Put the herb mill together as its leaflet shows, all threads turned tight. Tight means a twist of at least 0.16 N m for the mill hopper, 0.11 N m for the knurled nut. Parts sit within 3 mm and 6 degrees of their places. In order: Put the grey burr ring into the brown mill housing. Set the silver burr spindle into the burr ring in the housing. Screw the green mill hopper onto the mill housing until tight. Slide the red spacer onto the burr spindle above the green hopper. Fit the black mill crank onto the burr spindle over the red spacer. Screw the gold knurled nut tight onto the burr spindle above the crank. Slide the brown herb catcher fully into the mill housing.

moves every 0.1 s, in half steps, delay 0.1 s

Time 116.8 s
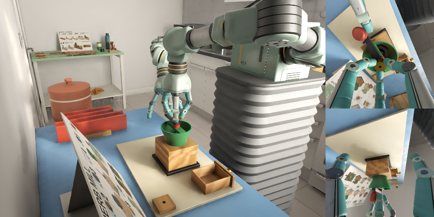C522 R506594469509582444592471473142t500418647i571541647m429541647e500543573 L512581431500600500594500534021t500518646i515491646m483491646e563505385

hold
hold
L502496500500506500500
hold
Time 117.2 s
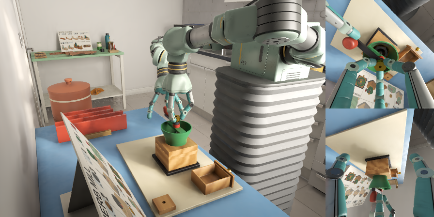C522 R506594469509582444592471473142t500418647i571541647m429540646e500543573 L512581431500600500600500509021t500518646i515491646m483491646e563504386

hold
hold
Rm500501500 L504498500t500492497i491505496m511506495
Lt500501500i499500500m501500500
Lt500502500i501499500m499499500
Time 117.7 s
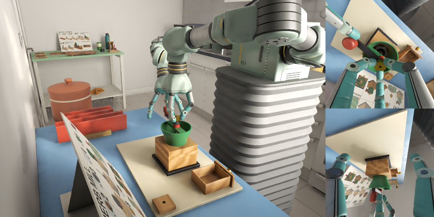C522 R506594469509582444592471473142t500418647i571541647m429541646e500543573 L512581431500600500600500508021t500519647i515491646m483490646e563504386

Lt500502500i502499500m498499500
Lt500503499i503498499m497498499
Lt500505500i505497500m496497500
Li505497500
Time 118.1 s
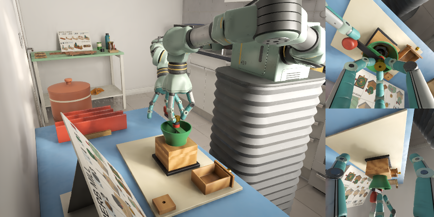C522 R506594469509582444592471473142t500418647i571541647m429541646e500543573 L512581431500600500600500508028t500522646i518489646m480489646e563504386

Lm498499500
hold
hold
L502498500500482500500
L502496500500448500500
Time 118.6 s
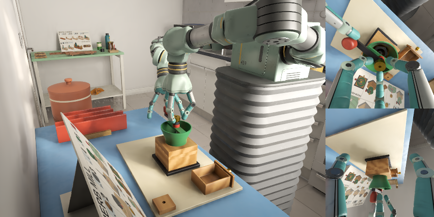C522 R506594469509582444592471473142t500418647i571541647m429541646e500543573 L512581431500600500600500508035t500526647i522487646m478487646e563504386

L502496500500410500500
L504496500500376502500
L504498500500358502500
L504498500500346502500
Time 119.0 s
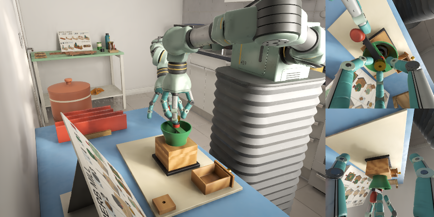C522 R506594469509582444592471473142t500418647i571541647m429541646e500543573 L512581431500600500590500544035t500526647i522487646m478487646e563505385

L502498500500342500500
L502498500500340500500e496530496
L502498500500342500500
L504498500500342502500
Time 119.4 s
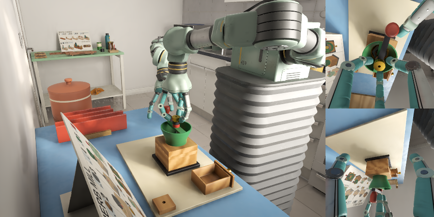C522 R506594469509582444592471473142t500418647i571541647m429541646e500543573 L512581431500600500527500596035t500526647i522487646m478487646e563508384

L502496500500342502500
L504496500500340502500
L502498500500340500500
L504498500502340500500
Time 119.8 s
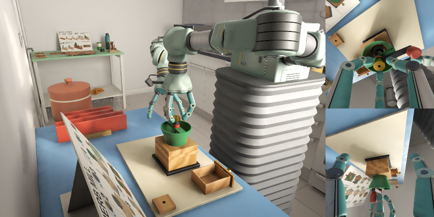C522 R506594469509582444592471473142t500418647i571541647m429541646e500544573 L512581431500600499445500584035t500526647i522487646m478487646e563512383

L502498500502342500500
L502498500500342502500
L502498500500342500500
L502498500500340500500
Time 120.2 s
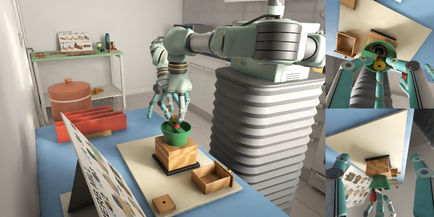C522 R506594469509582444592471473142t500418647i571541647m429541646e500544573 L512581431500600500401500513035t500526647i522487646m478487646e563516382

L504498500500340500500
L504498500500340500500
L504498500500350500500
L502498500500366502500
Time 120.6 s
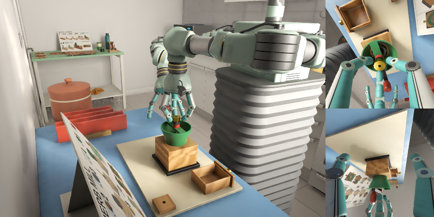C522 R506594469509582444592471473142t500418647i571541647m429541646e500544573 L512581431500600500426500433035t500526647i522487646m478487646e563521382

L502498500500398502500
L502498500500436500500
hold
hold
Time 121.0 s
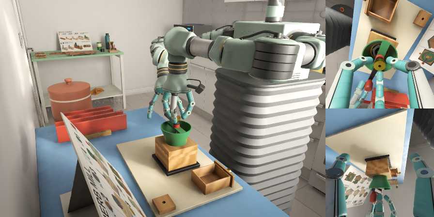C522 R506594469509582444592471473142t500418647i571541647m429541646e500544573 L512581431500600500479500402035t500526647i522487646m478487646e563524382

hold
hold
hold
hold
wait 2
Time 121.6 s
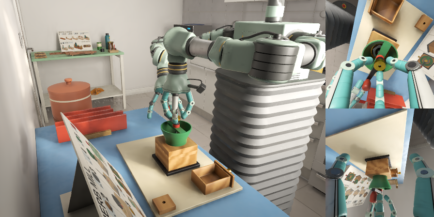C522 R506594469509582444592471473142t500418647i571541647m429541646e500544573 L512581431500600500484500401035t500526647i522487646m478487646e563525382

hold
hold
hold
hold
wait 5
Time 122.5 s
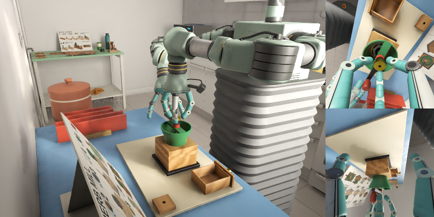C522 R506594469509582444592471473142t500418647i571541647m429541646e500544573 L512581431500600500484500401035t500526647i522487646m478487646e563525382

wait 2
Lt500499500
Lt500495500i493504500m507504500
Li491505500m509505500
Lt500495500m506503500
Lt500495500i496503500m504502500
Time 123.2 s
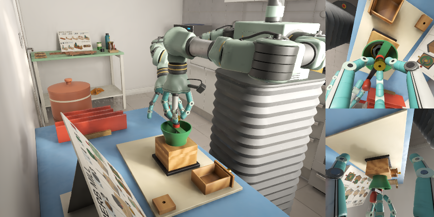C522 R506594469509582444592471473142t500418647i571541647m429541646e500544573 L512581431500600500484500401026t500522647i518489646m482490647e563525382

Lt500498499i498501499m503501499
Lt500493497i490506495m511506495
Lt500487494i483510490m518510490
Lt500484492i479512487m522512487
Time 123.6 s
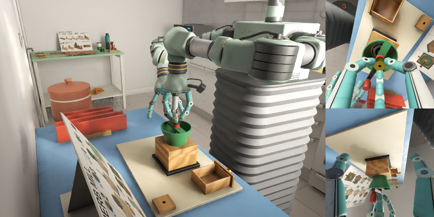C522 R506594469509582444592471473142t500418647i571541647m429541646e500544573 L512581431500600500484500401023t500520647i516490647m483490647e563525382

L502496500500522502500
L504496500500554502500m520511488
L502496500500594500500m520510488
L502498500498626500500m521510488
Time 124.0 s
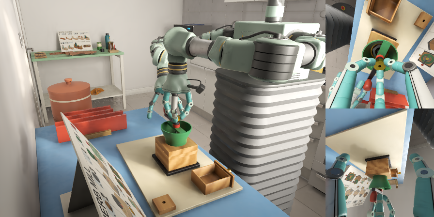C522 R506594469509582444592471473142t500418647i571541647m429542646e500544573 L512581431500600500475500403021t500519646i515490646m484492646e563524382

Rm500499501 L502498500498646500500t500491495i486509492m515506492
L502498500500656500500
L502496502500660500500m516506492
L502496502500660500500t500489496i485509492
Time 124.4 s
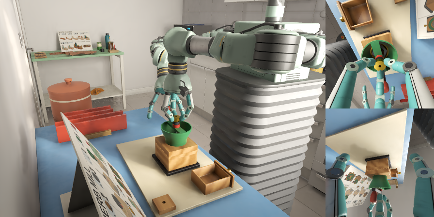C522 R506594469509582444592471473142t500418647i571541647m429542647e500544573 L512581431500600499417499444021t500519646i516490646m484492646e563519382

L502496502500660500500t500488495i484510491m517506491
Rm500499500 L502498502500660500500t500487494i482511489m519508489
L502498502500662500500m519508490
L502498502500662502500t500486493i481512488m520508489
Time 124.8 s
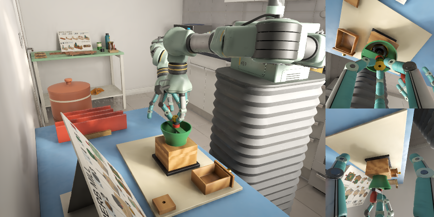C522 R506594469509582444592471473142t500418647i571541647m429541647e500544573 L512582431500600500404500526021t500519646i516490646m484492646e563515383

L502498502500662502500i480512488m521509488
L502498502500660500500
L502498502500660500500
Rm499499499 L502498502500660500500
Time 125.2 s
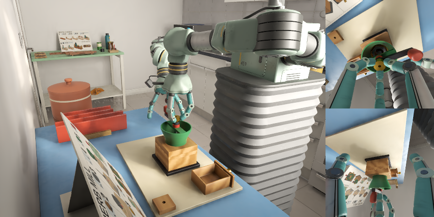C522 R506594469509582444592471473142t500418647i571541647m429541647e500544573 L512582431499600500458500591021t500519646i516490646m484491646e563511384

L502498502500656500500
L502498502500648500500
L502498504500626500500
L504498504500598500500i481514488m522506489
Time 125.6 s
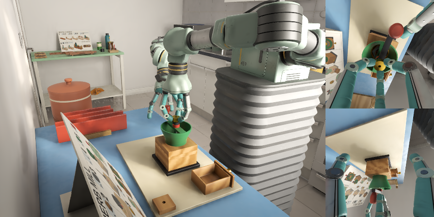C522 R506594469509582444592471473142t500418647i571541647m429541646e500544573 L512582431500600500540500592021t500519646i515489646m484493646e563507385

L504498504500574500500i482516488m524505488
L504498502500560500500
L504498502500554500500i485518488m525503488
Rm499498501 L504498502500552500500i486519488
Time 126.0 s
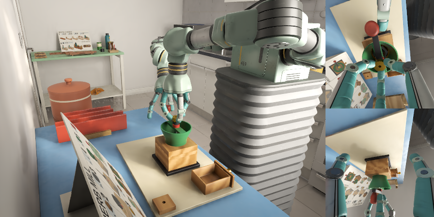C522 R506594469509582444592471474142t500418647i571541647m430542646e500544573 L512582431499600500578501563021t500518645i512487646m482494646e563506385

L504498502500552500500i487520489m526503488
Rm498497501 L504498502500550500500
L504498502500540498500i488521489
Rm498495500
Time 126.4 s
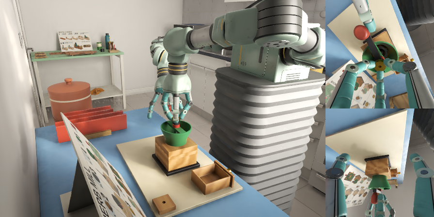C522 R506594469509582444592472474142t500418647i571541647m430544647e500544573 L512582431499600500592501539020t500519646i511486645m484492646e563505385

Rm497494500 Li490524489
Rm497493500 L504496502500506500500
Li491525488m525503487
Rm496492500
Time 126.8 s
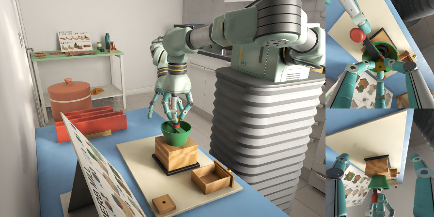C522 R506594469509582443592472475142t500418647i571541647m430544647e500544573 L512582431500600500595500530021t500519646i510486645m483492646e563505386

Lt500490496i491516492m518504492
Rm496491500 Lt500497499i498505498m506501498
Lt500501500i501500500m499500500
Lt500502500i503500500m499498500
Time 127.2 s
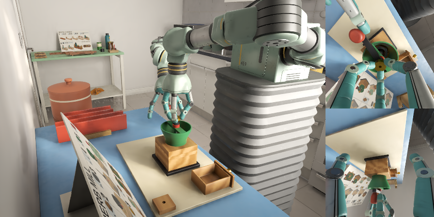C522 R506594469509582443592472475142t500418647i571541647m429541647e500544573 L512582431500600500596500529022t500520646i509485645m482493647e563505386

Lt500503499i504500500m498497500
Rm498498499 Lt500504500i506500500m496496500
Lt500513500i517495500m488491499
Rm501504500 Lt500520501i523493501m481487499
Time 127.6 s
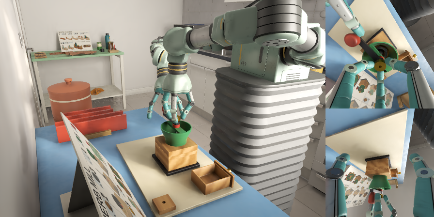C522 R506594469509582444592471473142t500418647i571541647m427535647e500544573 L512582431500600500596500528029t500523646i513484645m479491647e563505386

Rm503506500 L504498498t500520500i523493501m482488500
Rm503506500 Lt500512500i515496501m489493500
Rm502503500
Li503500500m499499500
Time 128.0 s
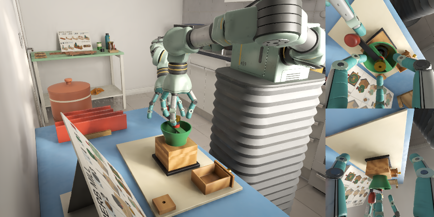C522 R506594469509582444592471473142t500418647i571541647m429540646e500544573 L512582431500600500596500528072t500544646i537477647m461478646e563505386

Lt500501500
hold
R504494502 L502494500
R505482512 L502478500
R504468524 L506460499
R505450537 L519438492500498500500
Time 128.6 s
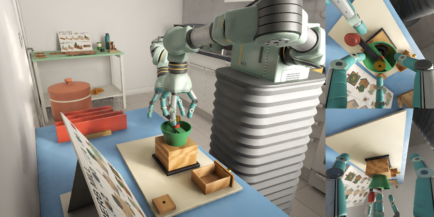C522 R506593470509582444592471473142t500418647i571541647m429541646e500543573 L512580431500600500596500528076t500546646i540477647m460477646e564504386

R508440549 L540436482
R510432561504500500500 L578462461500494500500
R511432575508502501500 L610502442500492500500
R512436587518502502500 L631540430500488500500
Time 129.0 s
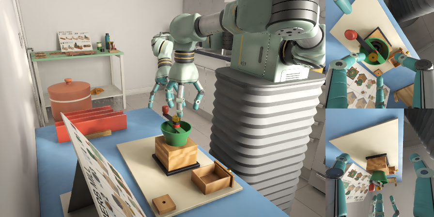C522 R507585478509582444592472473142t500418647i571541647m429541646e501538580 L519572427500600500595500530076t500546646i540477647m460477646e569499383

R515442602526504502500 L635566426500488500500
R517442616536504505500 L631584430500486500500
R517442626542506506500e528418549 L622596435500486500500
R517442626542506506500 L605606445500488500500
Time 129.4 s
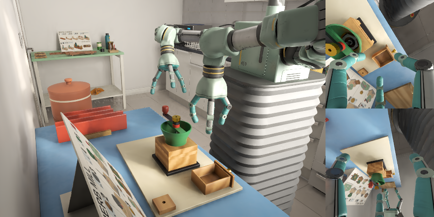C522 R509576494506589456592478467142t500418647i571541647m429541646e505529589 L539583416499600500593501537076t500546646i540477647m460477646e586504369

R515448616536504503500 L586608456500490500500
R514458594528504503500 L559598471500492498500
R510470569518502500500 L536578483
R506482541 L517546493
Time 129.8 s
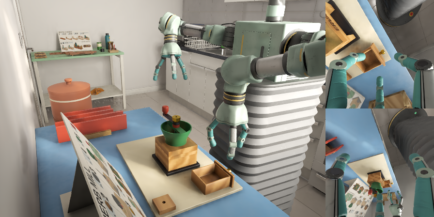C522 R511568512503596473591486462142t500418647i571541647m429541646e510518598 L552599409499600500591500542076t500546646i540477647m460477646e598515362

R502490520506500501500
hold
hold
hold
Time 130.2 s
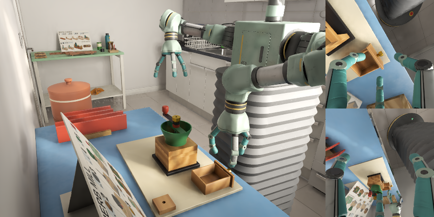C522 R511567516503597476591488461142t500418647i571541647m429541646e512517600 L553604408500600500591500542076t500546646i540477647m460477646e599519361

L502500500
R502490500
R502480500e500482498 Le494498499
R502468500e500470498 Le490494499
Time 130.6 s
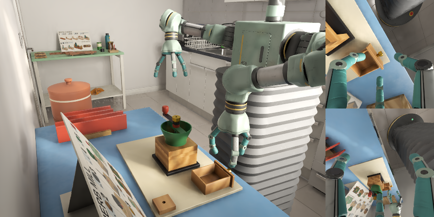C522 R511566516503597477591488461142t500418647i571541647m429541646e512516600 L553604408500600500591500542076t500546646i540477647m460477646e599519361

R502462500e500462500 Le488486499
R502462500e498462500 Le488484501
R502468502e498470500 L504498500e490486501
Re498480498
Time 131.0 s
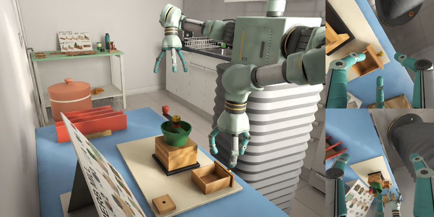C522 R511561516503597476591488461142t500418647i571541647m429541646e512511600 L553604408500600500591500542076t500546646i540477647m460477646e598517361

hold
hold
hold
hold
R504496500 Lt500495500i507496500m494497500
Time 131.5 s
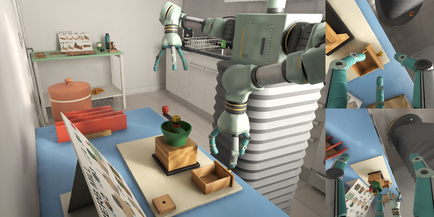C522 R511559516503597477591488461142t500418647i571541647m429541646e512508600 L553604408500600500591500542076t500546646i540477647m460477646e597516361

Lt500489500i510494500m490494500
Li510494500m490494500
Lt500490500i509495500m491494500
Lt500495500i507496500m493496500
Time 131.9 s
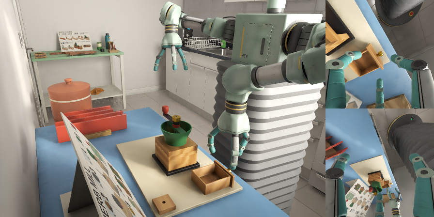C522 R511559516503597476591488461142t500418647i571541647m429541646e512508600 L553604408500600500591500542083t500536646i549472647m451472647e597516361

Lm495497500
hold
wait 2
L502518504
L502538504
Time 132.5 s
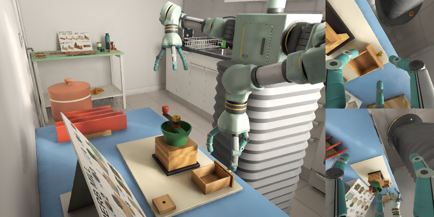C522 R511559516503597476591488461142t500418647i571541647m429541646e512508600 L553604408500600500591500542089t500532646i554468647m446469647e597516361

L502556504
L500562502
L500560502
L502556502
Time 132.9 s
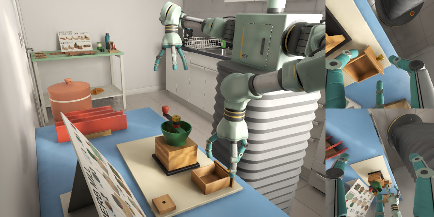C522 R511559516503597476591488461142t500418647i571541647m429541646e512508600 L553611408500600500591500542089t500532646i554468647m446469647e595520361

L502538502500500502500
hold
hold
hold
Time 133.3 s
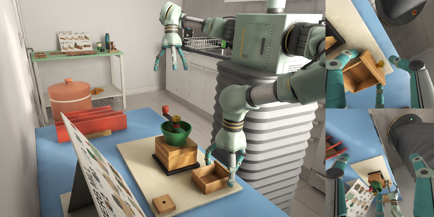C522 R511559516503597476591488461142t500418647i571541647m429541646e512508600 L553619408500600500591500542089t500532646i554468647m446469647e593525362

hold
Lt500493503i489506500m511507500
hold
Lt500493503i490506500m510506500
Lt500489500i495503500m507504500
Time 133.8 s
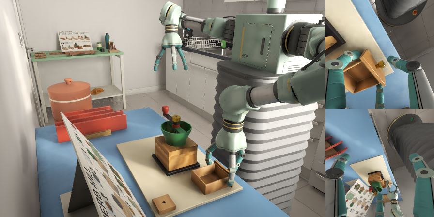C522 R511559516503597476591488461142t500418647i571541647m429541646e512508600 L553619408499600500591501542075t500528649i547472647m453473647e593525362

Lt500487498i492505499m509504499
Lt500486497i489505499m512504499
Lt500484495i487506499m514504499
Lt500483494i486506499m515505499
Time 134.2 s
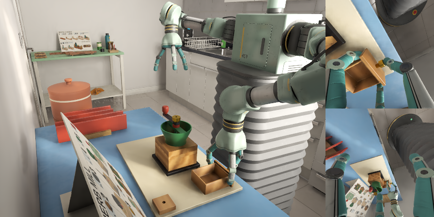C522 R511559516503597476591488461142t500418647i571541647m429541646e512508600 L553619408500600500591501542065t500518649i546474647m455475647e593525362

Lt500481491i486506499
Lt500479489i486506499m513508499
hold
hold
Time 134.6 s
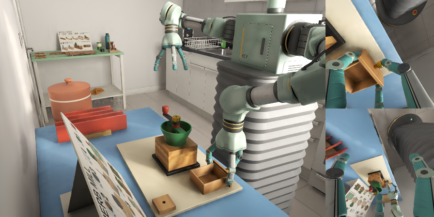C522 R511559516503597476591488461142t500418647i571541647m429541646e512508600 L553619408499600500591501542064t500513648i546471647m456471647e593525362

hold
hold
L502500500
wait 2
L502484500
L508470503
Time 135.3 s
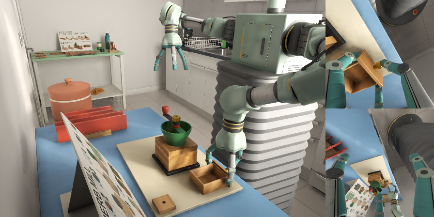C522 R511559516503597476591488461142t500418647i571541647m429541646e512508600 L553619408499600500591501542064t500511647i546470646m456470647e593525362

L525466514
L549472533t500499500
L577484555i489510500
L589490576t500499499
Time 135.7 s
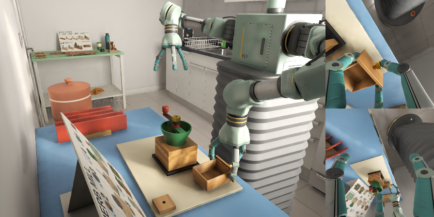C522 R511559516503597477591488461142t500418647i571541647m429541646e512508600 L557615411499600500591501542064t500512648i546470647m455471647e595523361

L571492601t500494496i488506499m514507498
L539492620t500489494m514506499
L498490632t500484492m514505499
L470490634
